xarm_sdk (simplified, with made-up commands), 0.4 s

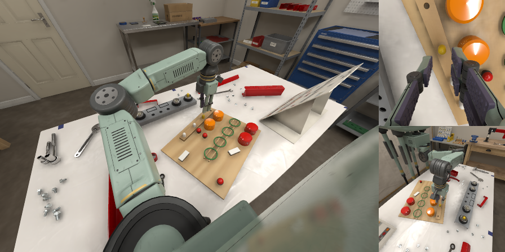R 625 -345 101, 0 0 -100, -100 -5 0, 27. Base. Head -29 48. Camera 225 -38 504, 59 -32 -74, -48 -88 0
arm.set_servo_cartesian([625.3, -344.5, 100.8, 180.0, -0.1, -87.0])
arm.set_gripper_position(195)
base.move(0.0, 0.0, 0.0)
head.move(-28.9, 47.8)

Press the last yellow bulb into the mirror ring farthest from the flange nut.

arm.set_servo_cartesian([625.6, -344.5, 78.8, 179.9, -0.1, -87.0])
arm.set_gripper_position(152)
head.move(-28.8, 47.7)
